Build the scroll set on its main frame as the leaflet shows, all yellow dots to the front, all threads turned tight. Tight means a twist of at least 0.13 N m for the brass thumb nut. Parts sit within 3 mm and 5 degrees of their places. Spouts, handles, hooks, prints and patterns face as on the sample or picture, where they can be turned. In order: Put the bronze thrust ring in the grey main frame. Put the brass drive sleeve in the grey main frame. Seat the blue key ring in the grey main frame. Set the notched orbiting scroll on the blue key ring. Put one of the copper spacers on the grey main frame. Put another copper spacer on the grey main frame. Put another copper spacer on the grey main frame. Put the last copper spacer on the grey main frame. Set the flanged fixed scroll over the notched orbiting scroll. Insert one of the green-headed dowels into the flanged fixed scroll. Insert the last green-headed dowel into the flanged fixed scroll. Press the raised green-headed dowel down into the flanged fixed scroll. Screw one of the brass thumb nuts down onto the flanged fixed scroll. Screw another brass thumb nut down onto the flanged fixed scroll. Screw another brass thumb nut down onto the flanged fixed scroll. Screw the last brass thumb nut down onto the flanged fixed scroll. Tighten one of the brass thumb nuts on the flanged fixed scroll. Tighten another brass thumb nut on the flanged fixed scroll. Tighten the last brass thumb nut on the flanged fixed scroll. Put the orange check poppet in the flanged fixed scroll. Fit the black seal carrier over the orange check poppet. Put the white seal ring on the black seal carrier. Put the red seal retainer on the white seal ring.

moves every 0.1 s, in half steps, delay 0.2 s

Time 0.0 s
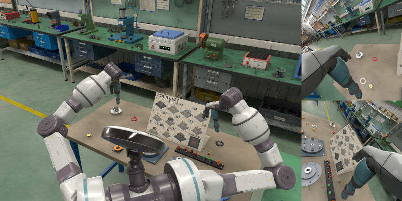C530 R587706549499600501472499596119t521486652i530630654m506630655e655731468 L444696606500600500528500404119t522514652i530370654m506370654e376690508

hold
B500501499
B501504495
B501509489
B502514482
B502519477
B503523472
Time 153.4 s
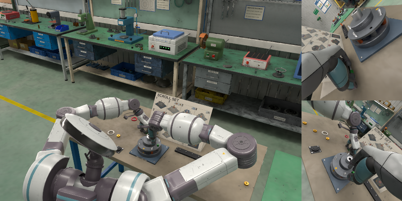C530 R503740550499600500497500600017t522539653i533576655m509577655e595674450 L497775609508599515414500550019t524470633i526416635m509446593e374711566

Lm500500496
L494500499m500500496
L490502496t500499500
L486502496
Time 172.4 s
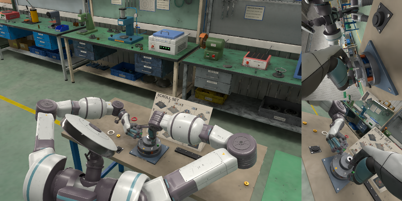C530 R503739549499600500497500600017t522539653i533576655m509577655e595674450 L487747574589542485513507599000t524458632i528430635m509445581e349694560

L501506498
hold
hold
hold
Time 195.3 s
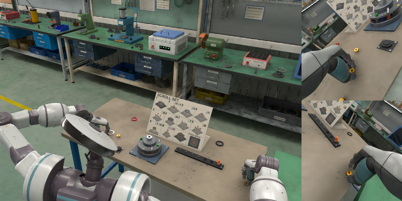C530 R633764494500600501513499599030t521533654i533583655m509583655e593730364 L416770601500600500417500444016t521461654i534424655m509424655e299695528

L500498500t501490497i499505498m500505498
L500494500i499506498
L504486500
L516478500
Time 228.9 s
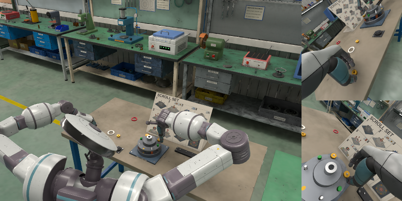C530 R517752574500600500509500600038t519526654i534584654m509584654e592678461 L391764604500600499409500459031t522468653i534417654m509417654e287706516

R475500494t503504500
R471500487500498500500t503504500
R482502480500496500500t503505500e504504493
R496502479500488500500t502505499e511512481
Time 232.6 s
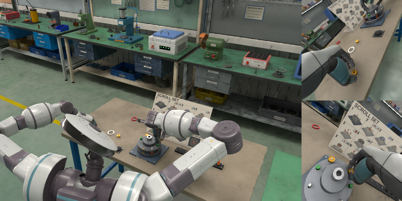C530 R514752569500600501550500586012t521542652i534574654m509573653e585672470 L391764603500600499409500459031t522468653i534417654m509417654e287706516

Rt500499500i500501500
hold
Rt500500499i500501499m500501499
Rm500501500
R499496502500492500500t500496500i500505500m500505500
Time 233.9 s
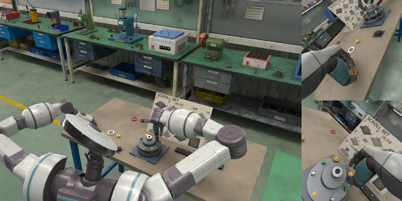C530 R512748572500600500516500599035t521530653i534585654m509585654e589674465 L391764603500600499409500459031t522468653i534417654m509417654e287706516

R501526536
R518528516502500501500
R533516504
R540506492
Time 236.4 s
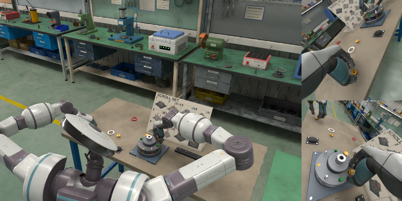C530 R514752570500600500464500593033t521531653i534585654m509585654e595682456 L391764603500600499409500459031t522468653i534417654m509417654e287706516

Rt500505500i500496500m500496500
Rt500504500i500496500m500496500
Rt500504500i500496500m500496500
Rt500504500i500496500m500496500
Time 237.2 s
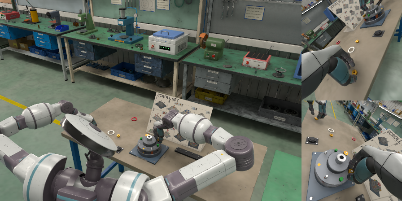C530 R514752570499600501466499594017t521539653i534576655m509576655e595682456 L391764603500600499409500459031t522468653i534417654m509417654e287706516

R502500501500568500500i498489496
R502500501501574498500t504525491i498488496m499489495e476474539
R501498503501576498500t504526491i498487496m500489495
R502498504499572497500t504529489i497486495m500488495
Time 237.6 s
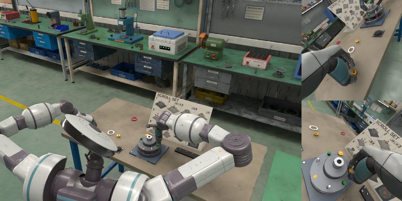C530 R514752569498600501503499600013t521542652i534576654m508575654e593679458 L391764603500600499409500459031t522468653i534417654m509417654e287706516

R503498502498564499500t505532487i497485495m499486494e465474554
R503498502499540497500
Ri497485494m499486493
R506500501501504498500t508532486
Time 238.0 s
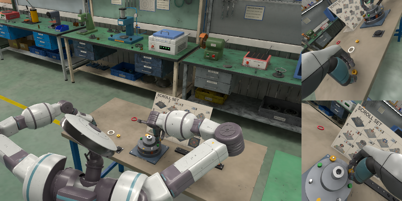C530 R513752569499600501547500588012t519543652i534574654m508575654e587673468 L391765603500600499409500459031t522468653i534417654m509417654e287706516

R507500500500502500500
hold
R504498500t504517495i498493498m500493497 L502504501
R502498501500500500500t499500500i500499500m500499500 L502508501
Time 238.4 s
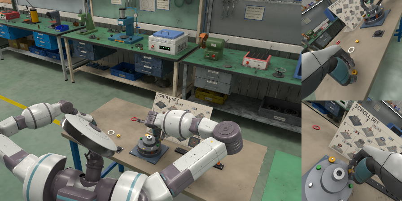C530 R513752569499600501550499587012t519543652i535574654m508575654e586673470 L391764603500600499409500459031t522468653i534417654m509417654e287706516

R500498500t499499500i499500500m500501500 L503514499
Rt500499500i500500499 L503522499502498501500
Ri500501500 L502522501
Rt500499500m500501500 L500518500
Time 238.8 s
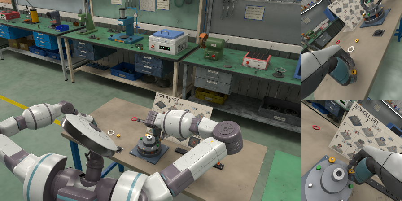C530 R513752570499600501550499587016t518540653i535575654m509577654e586672470 L392766604500600499409500459031t522468653i534417654m509417654e287706516

Rt500496500i500504500m500505500 L500510500
Rt502493500i499506500m500507500
R501496498t503495500i499507500m500505500
R504488498i499503500m500501500 L500500500
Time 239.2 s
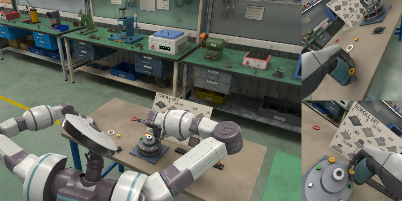C530 R513752569499600501550499587024t518536653i535579654m509581654e586672470 L392770604500600500409500458031t522468653i534417654m509417654e287707516

R517480492i499500500
R537474483t501500500
R563476470e536514433
R585484461
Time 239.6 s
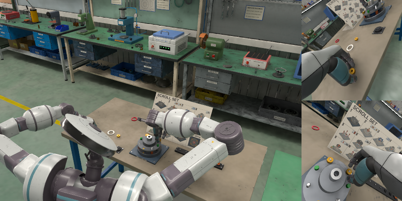C530 R517748568499600501550499587028t521534653i534582654m509583654e587671466 L391770604500600500409500458031t522468653i534417654m509417654e287707516

R601492454
R604494453
R602496452e540544396
R602496452
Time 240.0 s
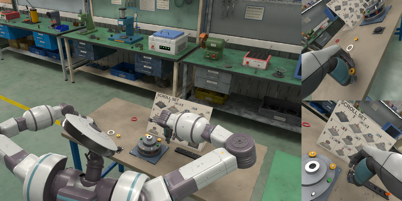C530 R536746559499600501550499587028t521534653i533582654m509582654e597677446 L392770604500600500409500458031t522468653i534417654m509417654e287707516

R605498452
R604500453
R602506452
R602512452e511556413
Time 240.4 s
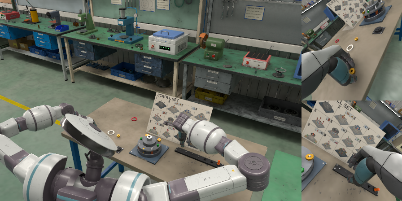C530 R554745551499600501550499587028t521534653i533582654m509582654e602684431 L392770604500600500409500458031t522468653i534417654m509417654e287707516

R604516453e508560414
R604518453e504556418
R601518454e499552425
R601518454
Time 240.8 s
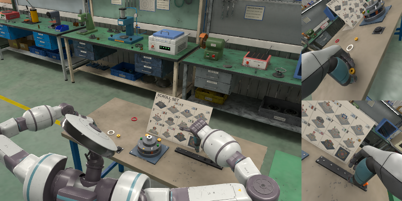C530 R578748541499600501550499587028t521534653i533582654m509582654e605698408 L392770604500600500409500458031t522468653i534417654m509417654e287707516

R594520457498502499500
R581520463
R559522473
R533520485
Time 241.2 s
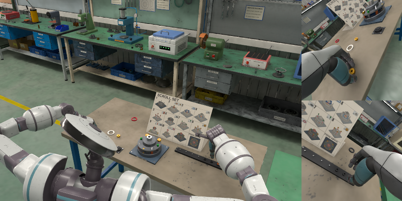C530 R597752532499600501550499586028t521534653i533582654m509582654e604707395 L392770604500600500409500458031t522468653i534417654m509417654e287707516

R513512494
hold
hold
R500500500
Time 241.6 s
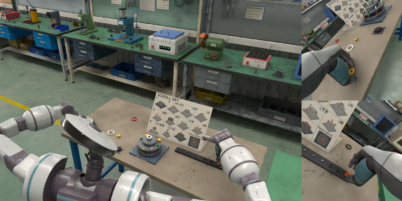C530 R602755530500600501551499586028t521534653i533582654m509582654e604709392 L392770604500600500409500458031t522468653i534417654m509417654e287707516

hold
Lt499499500i500501500
Lt499496500i500504500m500504500
hold
Lt500496500i500504500m500504500
Lt500496500i500504500m500504500
Lt500496500i500504500m500504500
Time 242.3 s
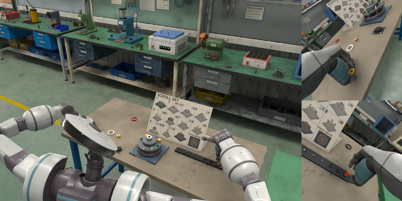C530 R602755530500600501551499586028t521534653i533582654m509582654e604709392 L392770604500600500409500458024t521464653i534420654m509420654e287707516

Lt500496500i500504500m500504500
Lt500501500i500499500m500504500
Lt500498500i500501500m501500500
Lt501494498i499502499m500501499
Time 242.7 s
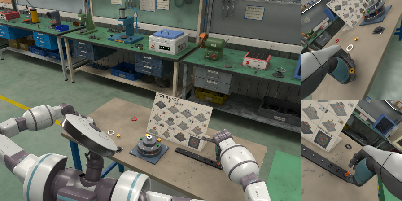C530 R602755530500600501551499586028t521534653i533582654m509582654e604709392 L392770604500600500409500458018t521462653i534423655m509424654e287707516

Lt501492498i499503499
L500496500t500495498
L501490498t500495499
L512480491500502500500i500504499m500502499
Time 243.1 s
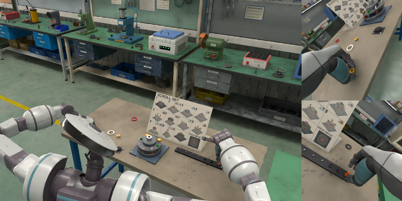C530 R602755530500600501551499586028t521534653i533582654m509582654e604709392 L392770604500600500409500458017t522460653i533423655m509424654e287707516

L527474479500504500500
L552468464500508500500
L571466450500510500500t501494498e514484520
L584466439500512500500i499504499e523480524
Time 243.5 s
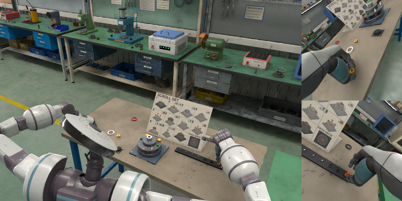C530 R602755530500600501551499586028t521534653i533582654m509582654e604709392 L394767602500600500409500459016t521460653i534423654m509424654e287707516

L589466435500514500500m500502499e526480530
L593468433498514499500t500493499e532482536
L592466434498514499500i499505499m500503500e537480539
L590468433498514499500e537478539
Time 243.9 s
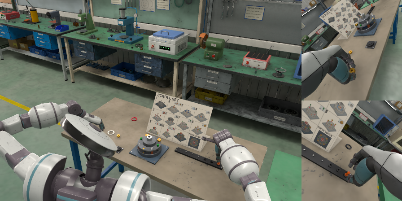C530 R602755530500600501551499586028t521534653i533582654m509582654e604709392 L410760591499600500406499467016t521460652i534423654m509424654e291703521

Re500502500 L590468433500514500500t501492498i499506499m500504499e543474541
L591468436500514500500e550470545
L594472438498514499500e555474548
L599472446498514499500e566470552
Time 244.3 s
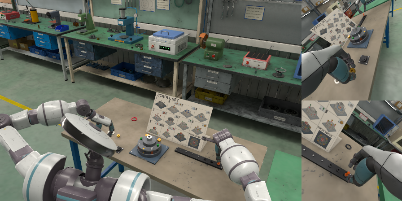C530 R602754530500600501551499586028t521534653i533582654m509582654e604708392 L429753577499600500403499476016t521460653i534423655m509425654e299698529

L602478452498514499500e576472556
L607480460500514500500e582472557
L609484464499514497500e590476555
L611486465499514497500e597474552
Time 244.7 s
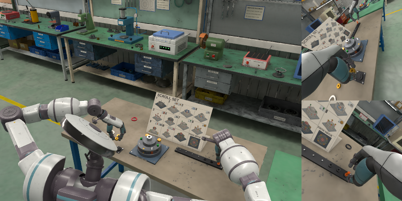C530 R602755530500600501551499586028t521534653i533582654m509582654e604709392 L449748566499600500401499486015t521460653i534424655m509425654e312692540

L611486465500514500500e601478550
L612482466501514498500e608476545
L611486465501514498500e605478539
L607488467501514498500e604482533
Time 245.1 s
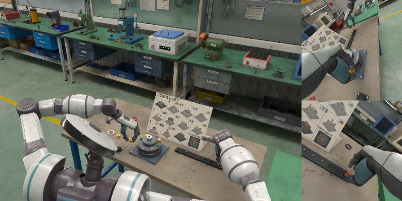C530 R602755530500600501551499586028t521534653i533582654m509582654e604709392 L471744559499600500400499496015t521460653i534424655m509425654e332687551

L601494468500512500500e602492529
L582504473498510499500e581498521
L559518480499508497500
L531522491
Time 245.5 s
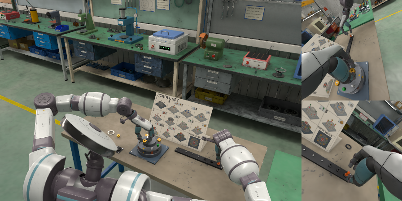C530 R602755530500600501551499586028t521534653i533582654m509582654e604709392 L496742552499600500400499506015t521460653i534424655m509425654e359683560

L511522497
hold
L497506501
hold
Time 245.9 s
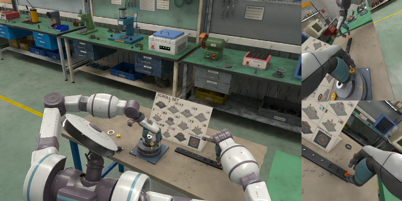C530 R602755530500600501551499586028t521534653i533582654m509582654e604709392 L502746550500600500400500509015t521460653i534424655m509425654e363685561

hold
L500500500
L500502500498500499500
L500506500498500496500
L497510501498500496500
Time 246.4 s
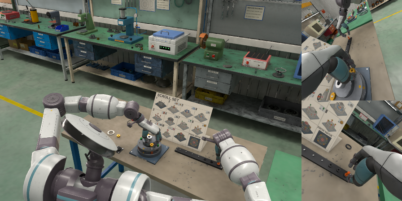C530 R602755530500600501551499586028t521534653i533582654m509582654e604709392 L501747550500600500400500509015t521460653i534424655m509425654e362686561

L497514501
L500516500498500499500
L500520500
L500522500e499508502
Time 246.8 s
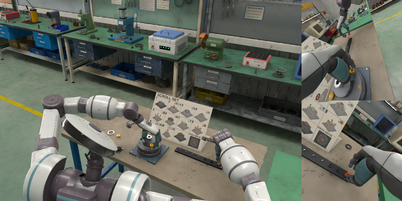C530 R602755530500600501551499586028t521534653i533582654m509582654e604709392 L501748550502600498400502509015t521460653i534424655m509425654e361688561

L500518500e497502501
L500512500
hold
hold
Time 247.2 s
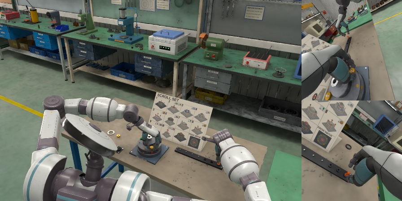C530 R602755530500600501551499586028t521534653i533582654m509582654e604709392 L501752550502600498400502509015t521460653i533424655m509425654e361689562

hold
L500504500t500496499i500502499m500501500
L501502498t500499500i499500500m500500501
L501502498t500501500i500499500m500499500
L503498499
L513482506502500504500t500501500i500499500m500499499
L528464512504500505500i500498500m500499500
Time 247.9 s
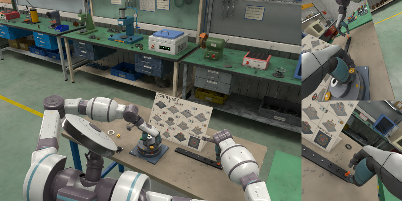C530 R602755530500600501551499586028t521534653i533582654m509582654e604709392 L501752550502600498400502509017t521461653i533423655m509424655e361689562

L549468516t500504500i500495500m500495500e555476503
L562490514t500506500i500493500m500493501e562488505
L547516503m500493501
L522530490
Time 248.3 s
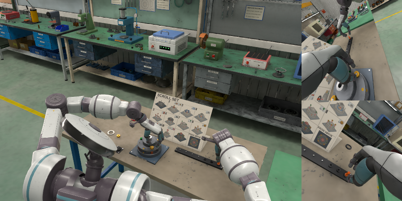C530 R602755530500600501551499586028t521534653i533582654m509582654e604709392 L506747552500600499400500509021t521463653i533421655m509422654e367686562

L506524475m500498500
L499510464t501501500
L486502461
L472502466t504505501e475486494
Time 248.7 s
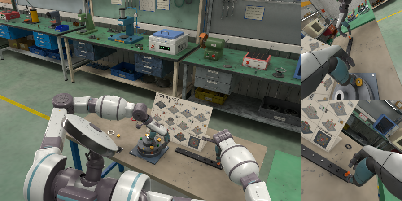C530 R602755530500600501551499586028t521534653i533582654m509582654e604709392 L513751551500600499400500509031t518467653i533415655m509415655e374687563

L461502488t504506501
L455500508t503509502
L466500528t500508501
L480498537
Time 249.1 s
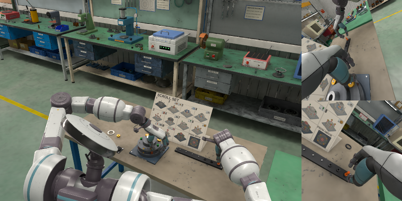C530 R602755530500600501551499586028t521534653i533582654m509582654e604709392 L508752545500600500400500509030t524466653i533415655m509415655e369685562

L494486534t496504500
L504472521t496500500
L530476516t497498500e528484501
L551492512t499496500
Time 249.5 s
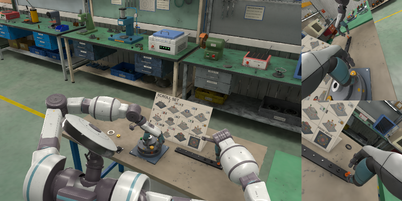C530 R602755530500600501551499586028t521534653i533582654m509582654e604709392 L504751550500600499400500509038t524473654i533415655m509415655e365687562

L546516505
L525532490
L507526474
L498510461t501499500
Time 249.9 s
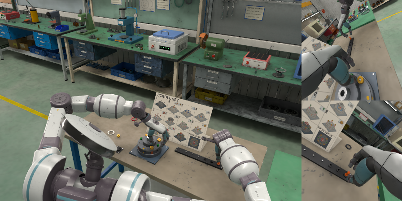C530 R602755530500600501551499586028t521534653i533582654m509582654e604709392 L513750553500600499400500509034t521470654i533415655m509415655e374687563

L485502460t505501500
L472502466t505505501e475486494
L461500488t504506501
L458500507t502507501
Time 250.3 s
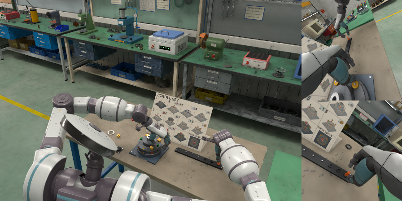C530 R602755530500600501551499586028t521534653i533582654m509582654e604709392 L512752546500600500400500509029t521464653i533415655m509415655e373685563

L467500527t500506501
L480500537t497505501
L492486533t496504500
L504472524t495500499
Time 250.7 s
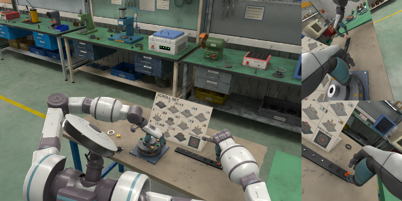C530 R602755530500600501551499586028t521534653i533582654m509582654e604709392 L505752547500600500400500509034t526469653i533415655m509415655e367686562

L529474518t496498499e531482500
L551492512t498497500e552486504
L546516502t500497500e546498505
L525532490e527512505
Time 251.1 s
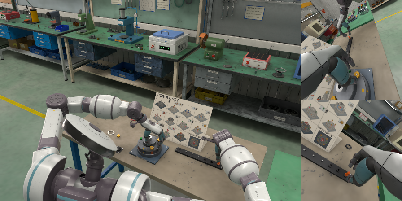C530 R602754530500600501551499586028t521534653i533582654m509582654e604709392 L508748552500600499400500509036t521472653i533415655m509415655e371685562

L507524476
L497510463
L485502460t504501501
L472502466t504505501
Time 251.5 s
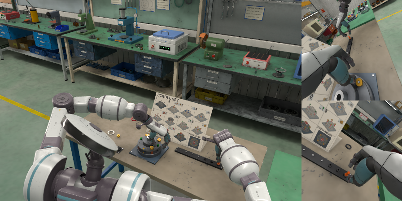C530 R602755530500600501551499586028t521534653i533582654m509582654e604709392 L513752551500600500400500509032t518467653i533415655m509415655e374686563

L461502488t503506501
L458502507t502507501
L467500527t500506501e467504496
L480498537t497505501
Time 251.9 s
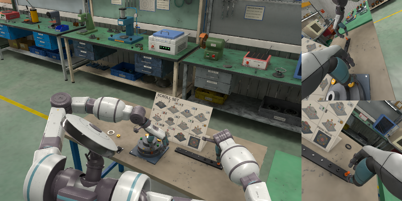C530 R602755530500600501551499586028t521534653i533582654m509582654e604709392 L509752545500600500400500509030t523466653i533415655m509415655e371685563

L492486533
L503472523t495500500
L529476518t496498500
L553492514t499497499e553490505
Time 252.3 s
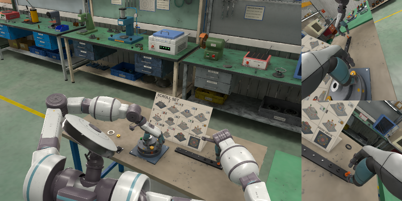C530 R602755530500600501551499586028t521534653i533582654m509582654e604709392 L504751550500600499400500509038t524473654i533415655m509415655e366687562

L547516503t500497499e551498505
L524528491502500501500
L504526474t500499500
L497510463
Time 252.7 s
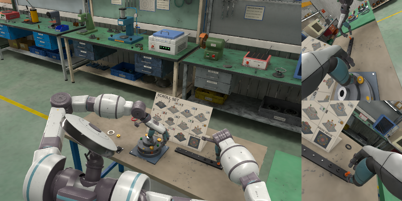C530 R602755530500600501551499586028t521534653i533582654m509582654e604709392 L512749553500600499400500509035t521470653i533415655m509415655e373685563

L486504458t504502501
L473504467t505505502
L461502488t504506502e461494495
L455502508t502509502
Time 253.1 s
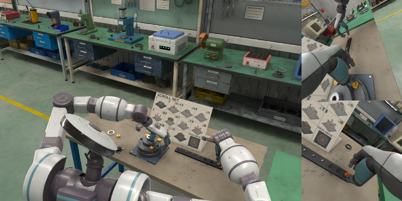C530 R602755530500600501551499586028t521534653i533582654m509582654e604709392 L513752547499600500400499509029t519464652i533415655m509415655e374685563

L465500526t500508501
L480498537t497506500
L494484534
L504472524t496500499
